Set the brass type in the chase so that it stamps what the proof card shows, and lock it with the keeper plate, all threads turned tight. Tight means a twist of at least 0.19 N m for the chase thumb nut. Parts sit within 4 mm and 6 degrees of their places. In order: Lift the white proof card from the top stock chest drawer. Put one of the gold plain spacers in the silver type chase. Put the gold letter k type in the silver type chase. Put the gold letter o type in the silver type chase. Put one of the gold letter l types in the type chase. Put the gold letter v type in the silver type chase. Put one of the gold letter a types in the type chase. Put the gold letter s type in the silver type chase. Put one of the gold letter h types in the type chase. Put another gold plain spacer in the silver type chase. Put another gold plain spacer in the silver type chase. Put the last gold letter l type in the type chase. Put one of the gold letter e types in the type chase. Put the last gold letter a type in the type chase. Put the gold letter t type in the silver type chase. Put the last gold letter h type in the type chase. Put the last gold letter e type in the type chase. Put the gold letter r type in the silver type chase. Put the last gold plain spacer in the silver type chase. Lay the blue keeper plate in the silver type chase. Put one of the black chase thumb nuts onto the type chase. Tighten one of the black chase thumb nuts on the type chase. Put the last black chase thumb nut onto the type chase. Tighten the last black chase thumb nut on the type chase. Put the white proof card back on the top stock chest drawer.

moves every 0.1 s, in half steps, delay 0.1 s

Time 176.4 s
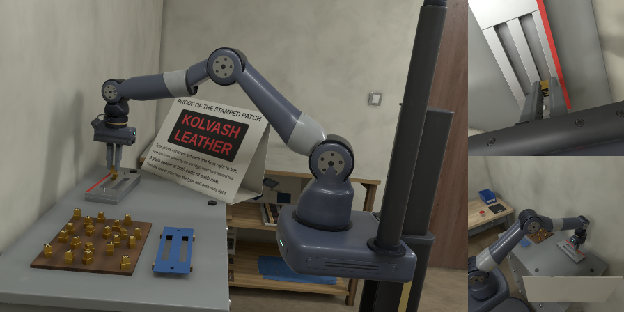C514 R416598555500600500400500507011e498511536

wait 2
R504502502
R506508502
R504514502
R504518500
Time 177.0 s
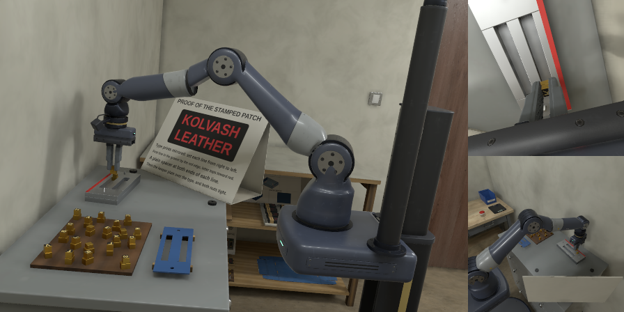C514 R416598555500600500400500507011e498511536

R504520500
R504518500
R504516500
R504514502
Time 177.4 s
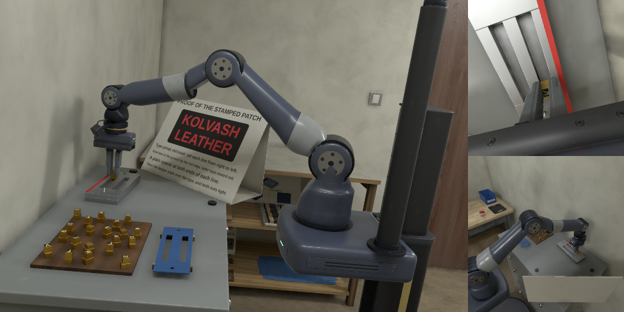C514 R416602555500600500400500507011e497513537

R504510504
hold
R504502502
hold
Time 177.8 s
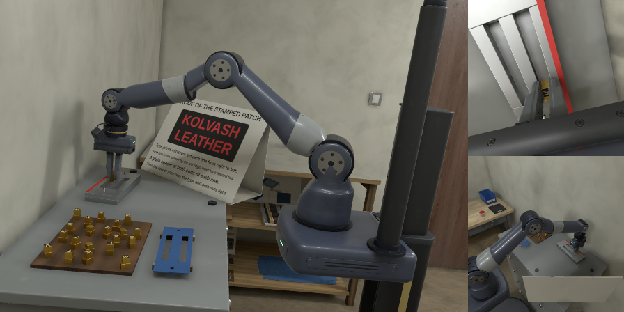C514 R416604556500600500400500507011e496513537

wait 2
R504502500500500500510
R504502500500500500507
R504500500
hold
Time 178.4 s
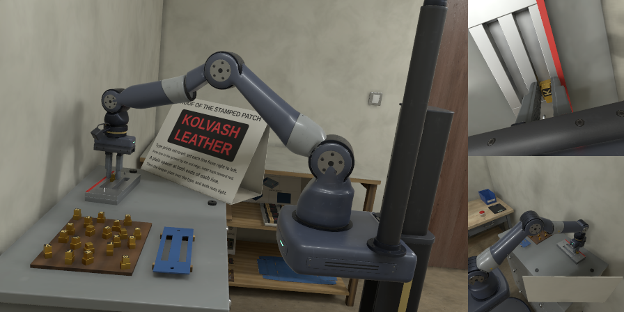C514 R416604556500600500400500507018e496514537

R504492500
R504480500
R508474492500502500509
R513472475500506500500
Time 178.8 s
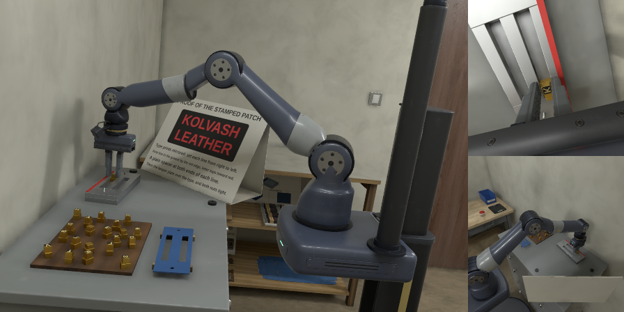C514 R416602556500600500400500507018e497513537

R522476451500514500500
R533482426500522500500
R540490408500528500500
R545494396500532500500
